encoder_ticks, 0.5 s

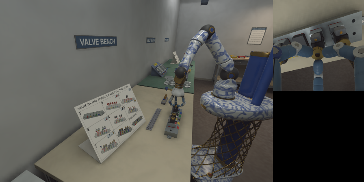R joints 27 31 36 123 -32 35 -160, 438 22 109, 0 -1 -100, -98 -21 0, 19, tips 0 -19 132, 14 8 132, -15 8 132. Torso joints 594. Base. Camera 834 800 565, -12 -92 -38, -99 13 1
2355,2404,2456,3447,1681,2450,226,19,0,-19,132,14,8,132,-15,8,132,594,0,0,2048

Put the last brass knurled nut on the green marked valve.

2357,2401,2455,3455,1679,2440,228,4,0,-13,129,7,4,128,-9,3,128,594,0,0,2048
